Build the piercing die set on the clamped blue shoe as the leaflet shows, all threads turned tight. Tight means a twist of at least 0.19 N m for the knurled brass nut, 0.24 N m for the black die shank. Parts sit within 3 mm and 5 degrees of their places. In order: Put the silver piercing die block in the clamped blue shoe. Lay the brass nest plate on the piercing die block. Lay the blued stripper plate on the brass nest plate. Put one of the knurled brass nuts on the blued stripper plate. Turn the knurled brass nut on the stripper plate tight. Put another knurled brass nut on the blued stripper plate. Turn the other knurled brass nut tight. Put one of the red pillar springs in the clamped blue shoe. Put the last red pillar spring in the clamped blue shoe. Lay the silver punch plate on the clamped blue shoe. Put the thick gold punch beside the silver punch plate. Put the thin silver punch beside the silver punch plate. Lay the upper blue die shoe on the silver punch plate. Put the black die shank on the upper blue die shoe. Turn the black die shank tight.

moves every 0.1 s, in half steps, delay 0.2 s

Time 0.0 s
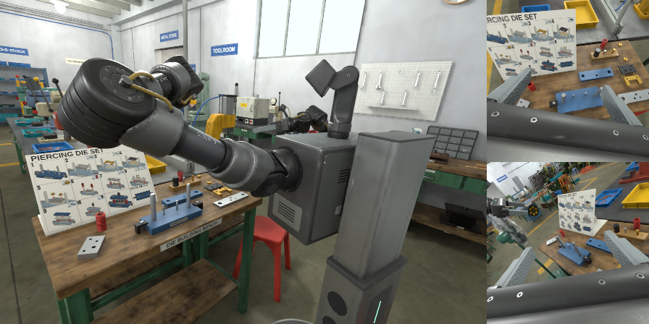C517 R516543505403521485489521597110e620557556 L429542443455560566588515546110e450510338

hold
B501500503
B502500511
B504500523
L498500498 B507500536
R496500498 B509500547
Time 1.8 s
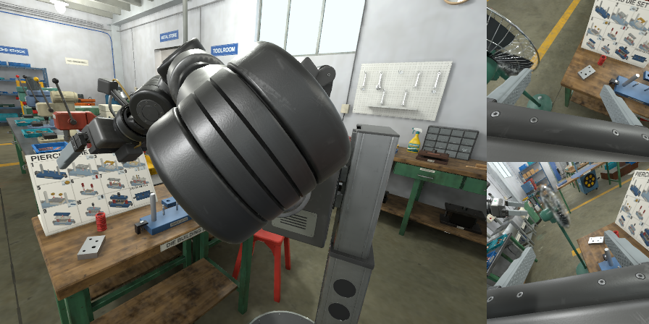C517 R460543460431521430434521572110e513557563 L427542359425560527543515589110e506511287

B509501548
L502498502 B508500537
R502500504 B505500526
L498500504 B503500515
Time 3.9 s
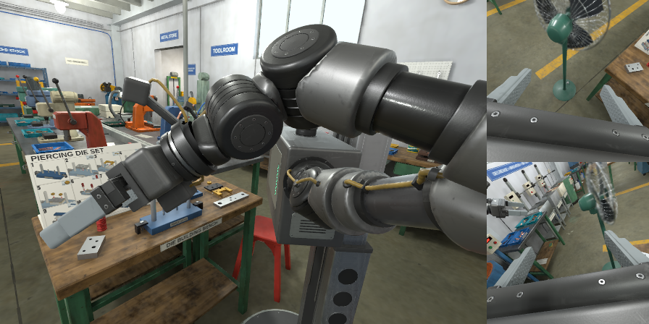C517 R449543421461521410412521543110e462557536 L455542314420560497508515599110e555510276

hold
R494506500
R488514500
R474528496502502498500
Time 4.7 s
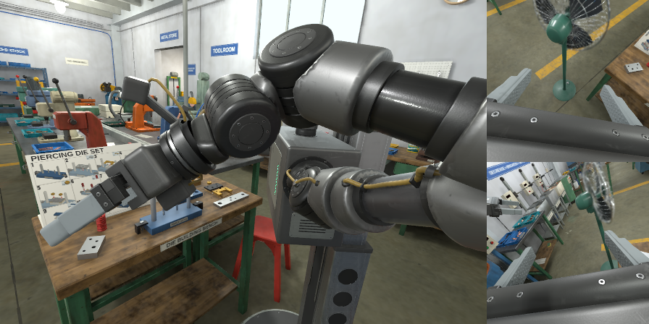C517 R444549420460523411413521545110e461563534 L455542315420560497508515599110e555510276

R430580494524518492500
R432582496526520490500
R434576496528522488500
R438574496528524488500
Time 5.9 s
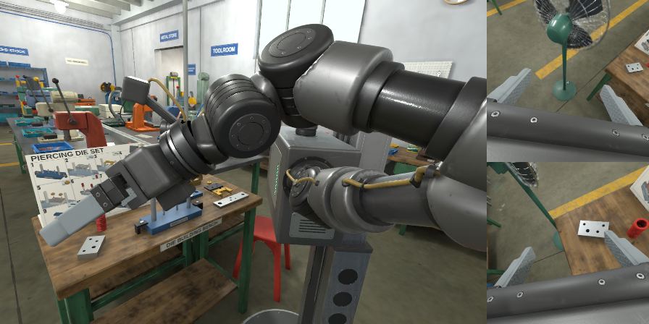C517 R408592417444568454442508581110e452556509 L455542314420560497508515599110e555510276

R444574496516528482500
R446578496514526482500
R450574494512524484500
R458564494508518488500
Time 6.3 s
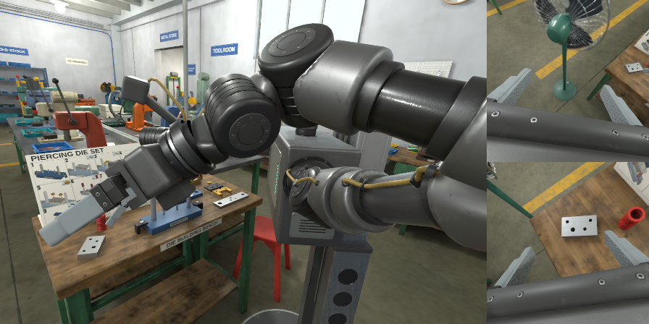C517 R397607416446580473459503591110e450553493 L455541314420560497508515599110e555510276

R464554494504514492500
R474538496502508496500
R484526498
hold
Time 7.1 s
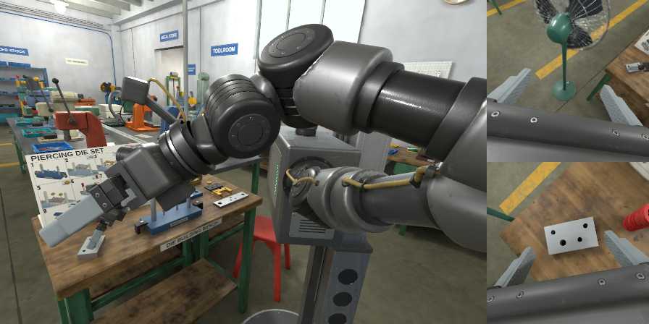C517 R386623415451586487473500596110e451558475 L455542314420560497508515599110e555510276

hold
R498502502
R496506502
R490514504500502498500
R486522502
R482532500
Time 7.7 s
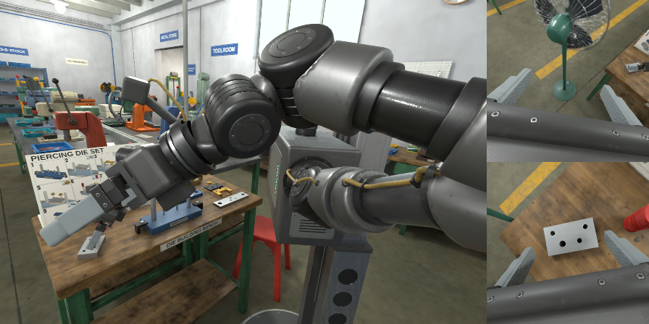C517 R385624415452587487473500596110e452559475 L455542314420560497508515599110e555510276

R480536498
R480534496
R484528496
R488520498
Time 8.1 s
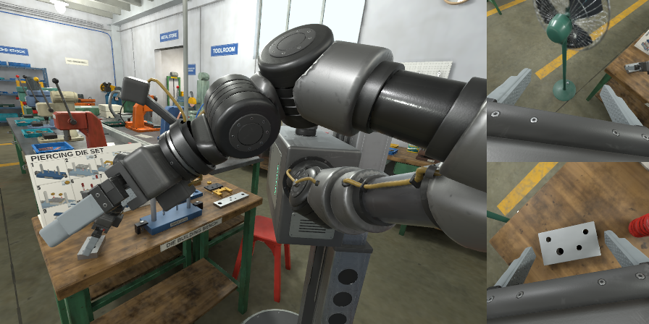C517 R381631414452587487473500596110e453562470 L455542314420560497508515599110e555510276

R494512498
hold
hold
R500500500
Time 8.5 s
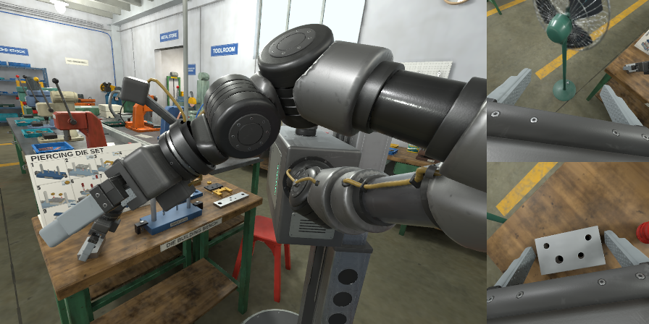C517 R380634414452587487473500596110e453563468 L455542314420560497508515599110e555510276

R500500500498500500460
R500500500500500500460
R500500502500500500460
R500500500500500500460
R500500500500500500460
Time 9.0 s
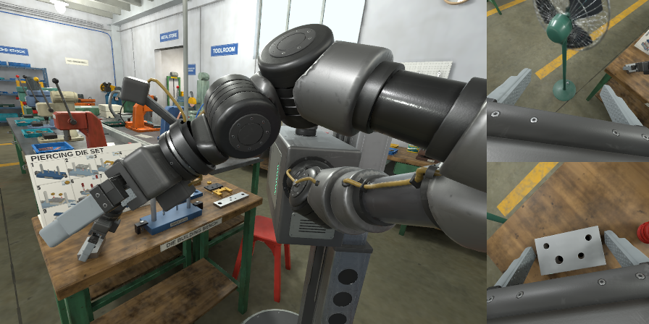C517 R380634414452587487473500596106e453564468 L455542314420560497508515599110e555510276

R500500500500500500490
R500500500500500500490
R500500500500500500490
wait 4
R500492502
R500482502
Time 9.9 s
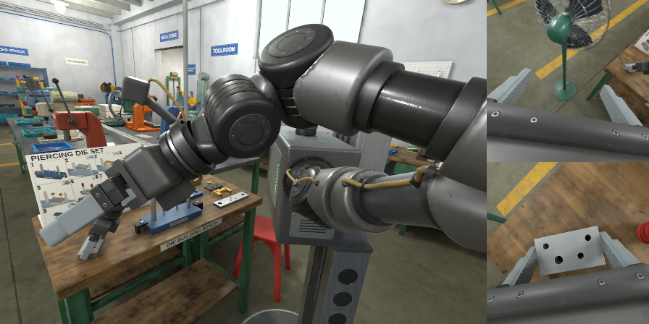C517 R380634414452587487473500596094e453564468 L455542314420560497508515599110e555510276

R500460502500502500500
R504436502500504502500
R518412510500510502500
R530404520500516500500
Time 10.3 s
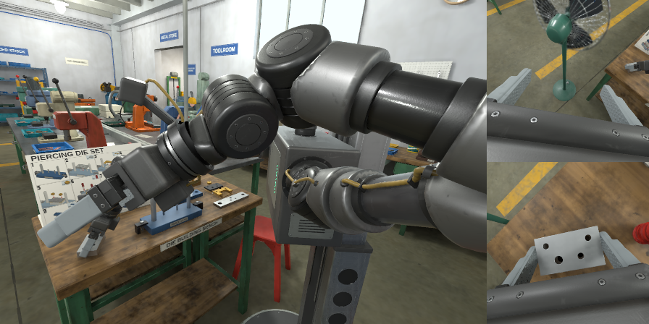C517 R379630414452587487474500597094e453562468 L454542314420560497508515599110e555510276

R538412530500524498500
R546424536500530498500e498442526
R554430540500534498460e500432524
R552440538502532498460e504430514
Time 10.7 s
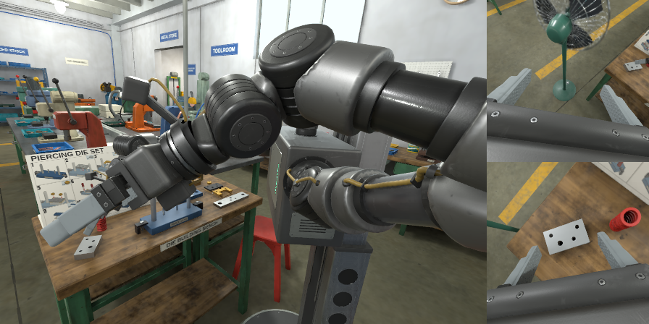C517 R385613418450586493486500599084e452553474 L455542314420560497508515599110e555510276

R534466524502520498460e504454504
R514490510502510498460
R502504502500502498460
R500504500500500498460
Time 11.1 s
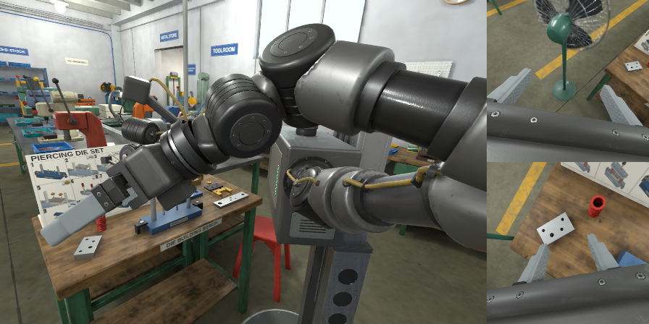C517 R393602424449586501503500600054e452541477 L455541314420560497508515599110e555510276

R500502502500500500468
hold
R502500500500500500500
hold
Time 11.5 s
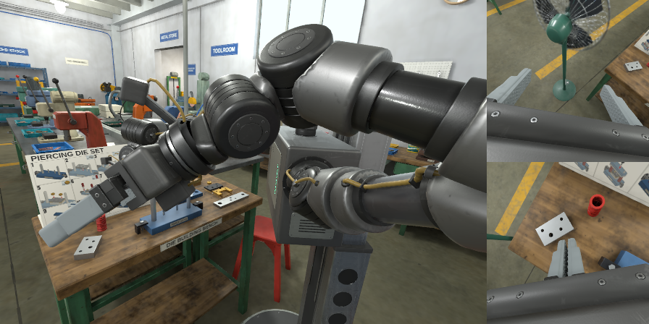C517 R393603424450586502504500600000e452541477 L455542314420560497508515599110e555510276

R500500500500500500540
R500498500500500500540
R500498502500500500540e502488502
R500500500500500500540e502490500
R500500500500500500540
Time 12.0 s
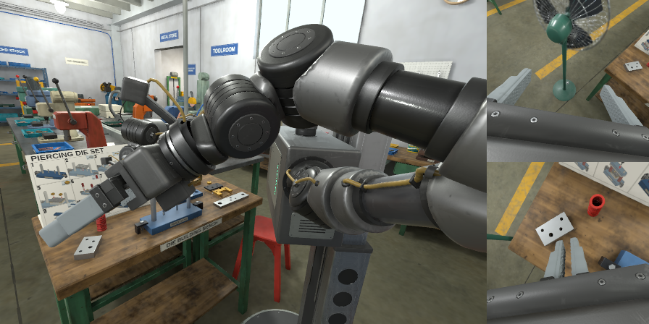C517 R393603424450587502504500600025e452540477 L455542314420560497508515599110e555510276

R500500500500500500540
R500498502500500500540
R500500502500500500535
hold
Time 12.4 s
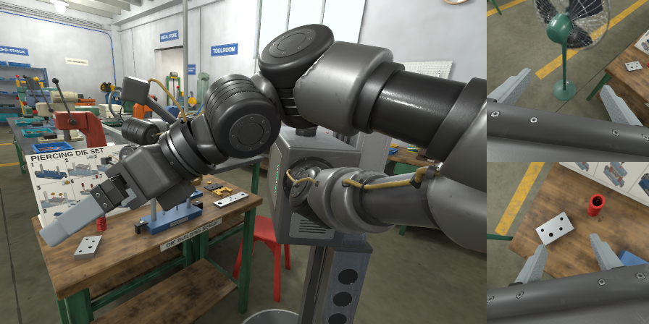C517 R393603424450587502504500600076e452539477 L455542314420560497508515599110e555510276

R500500500
hold
hold
hold
hold
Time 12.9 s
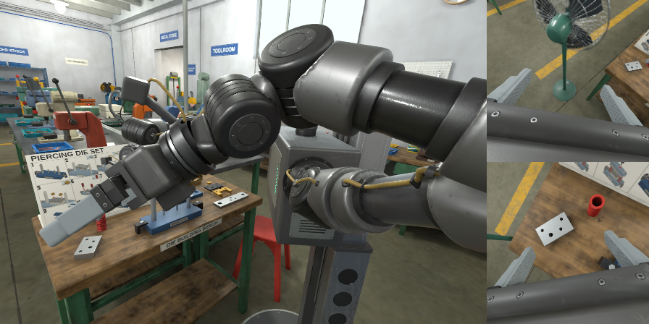C517 R393603424450587502504500600110e452539477 L455542314420560497508515599110e555510276

hold
Re502490502
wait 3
R498506498
R494512496500498500500
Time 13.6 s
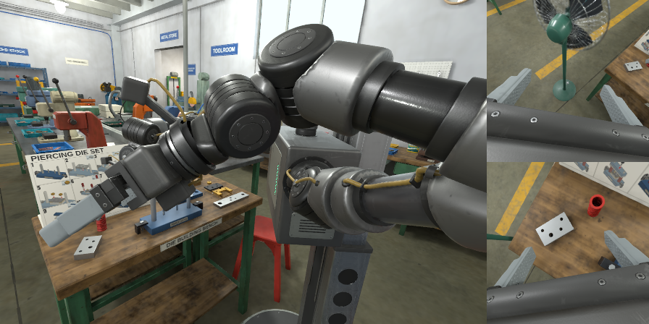C517 R393603424450587502504500600110e452538477 L455542314420560497508515599110e555510276

R488524490500494500500
R484532484500488500500
R480542478500480500500
R476548476500474502500
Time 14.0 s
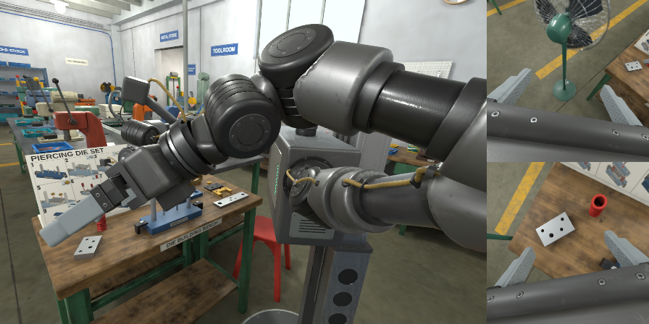C517 R391606423450587500501500600110e452541476 L455542314420560497508515599110e555510276

R474550476500470502500
R476550478500470500500
R478546482500476500500
R482540486500482500500
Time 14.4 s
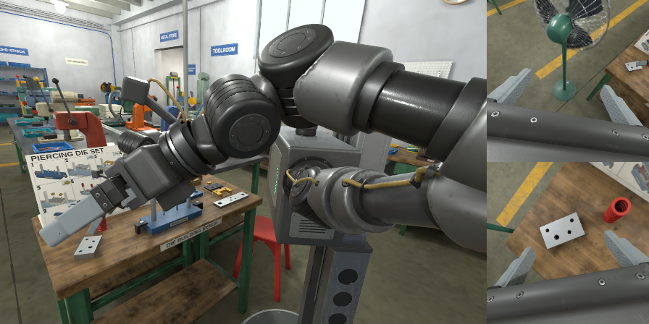C517 R387615418451587492484500599110e451547475 L455542314420560497508515599110e555510276

R486528490498488500500
R490518494
hold
R498504500500500502500
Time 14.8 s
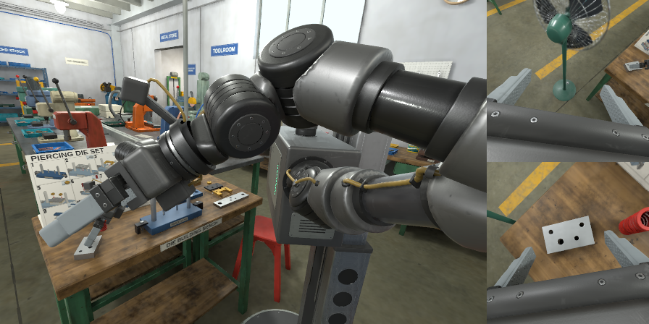C517 R384622416452587487473500596110e452551474 L455542314420560497508515599110e555510276

hold
R500500500
hold
hold
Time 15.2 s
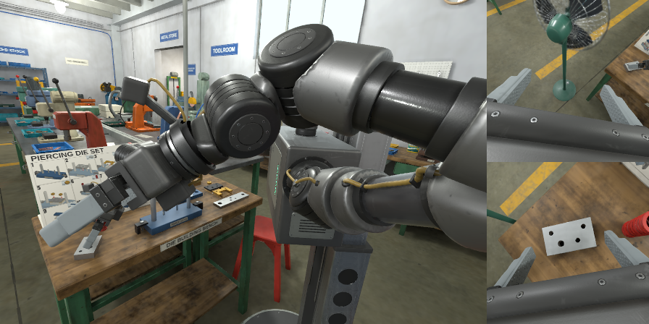C517 R383623415452586486472500596110e452552473 L455542314420560497508515599110e555510276

R498502500
R496506500
R492516498
R488522496
R484532494
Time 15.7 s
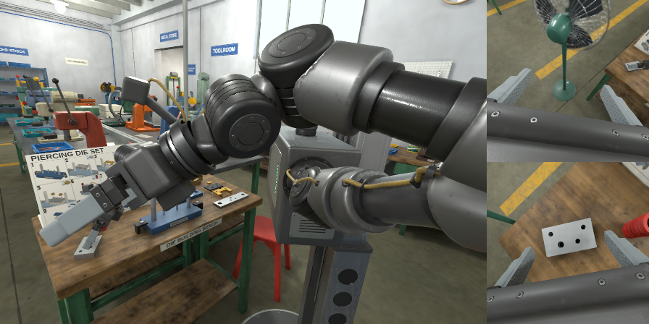C517 R382624415452586486473500596110e452552473 L455542314420560497508515599110e555510276

R480536494
R482536496
R484528496500500500500
R490520498
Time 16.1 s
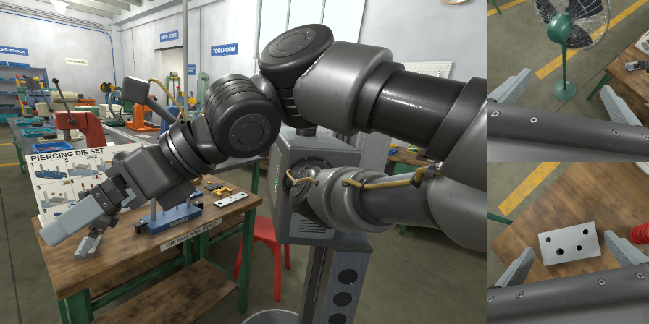C517 R378631414452587486472500596110e453557467 L455542314420560497508515599110e555510276

R492510498
hold
R500502500
hold
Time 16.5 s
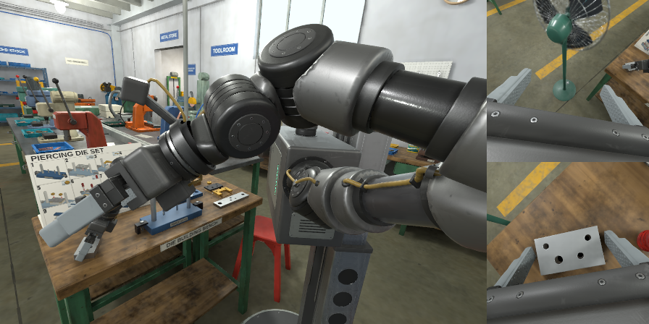C517 R377634414452587486472500596110e454559463 L455542314420560497508515599110e555510276

R500500500500500500460
R500500500500500500460
R500500500500500500460
R500500500500500500460
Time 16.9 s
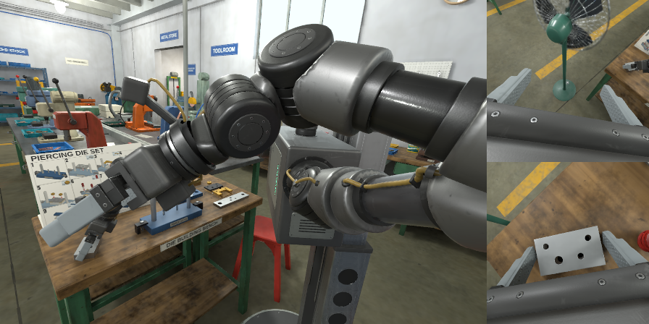C517 R377634414452587486472500596098e454559464 L455542314420560497508515599110e555510276

R500500500500500500490
R500500500500500500490
R500500500500500500490
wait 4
R500492502
R500482502
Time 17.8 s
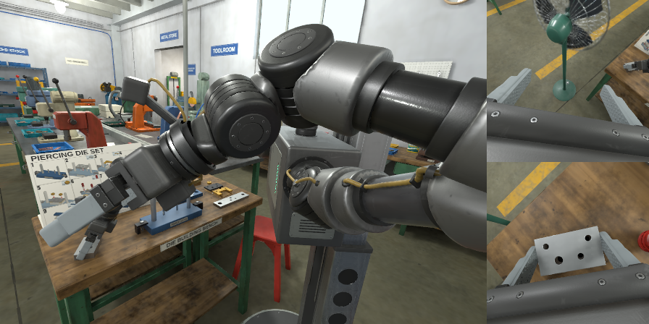C517 R377634413452587486472500596094e454559463 L455542314420560497508515599110e555510276

R502462502500502500500
R508442504500504500500
R522422514500512502500
R538416526500522502500
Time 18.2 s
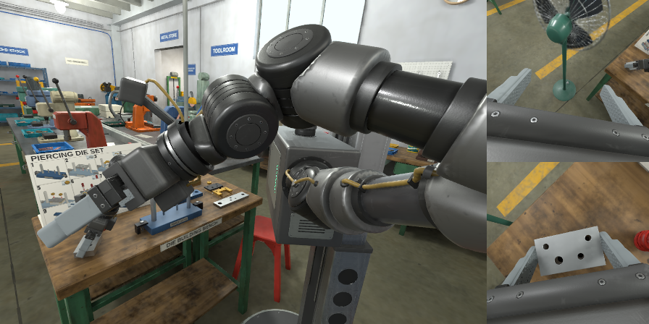C517 R377631414452587487473500596094e454558464 L454542314420560497508515599110e555510276

R548416536500530502500e492440550
R556422540498534500500e494444540
R560430542500536500500e500438526
R562432542500536500500e506428522
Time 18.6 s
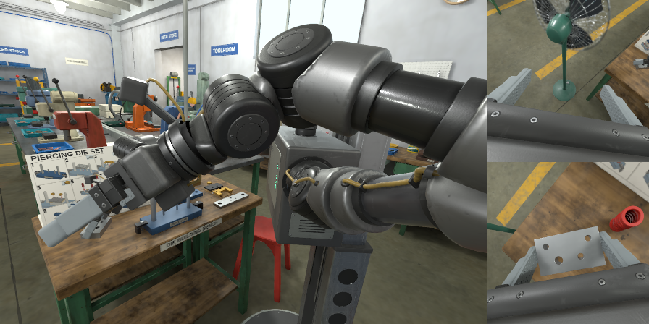C517 R385614420450586496491500600094e452545474 L455542315420560497508515599110e555510276

R564438542500536500500e510422510
R564442544500538498500e514422506
R564446546500540498500e518422500
R566446546502540500500e524418498
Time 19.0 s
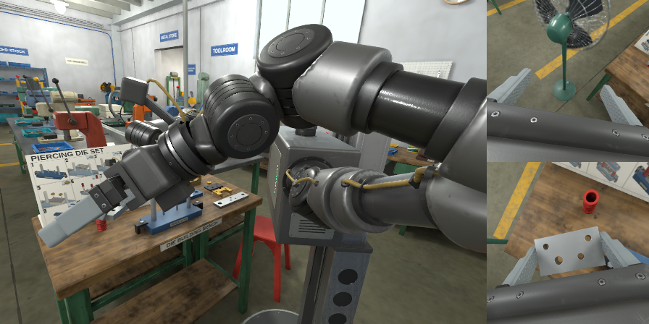C517 R396604427450586506512501599094e453535477 L455542314420560497508515599110e555510276

R568450546502538500500e528420496
R568454544502538500500e532420494
R568458548500540500500e534422494
R568464546500540500500e534430494
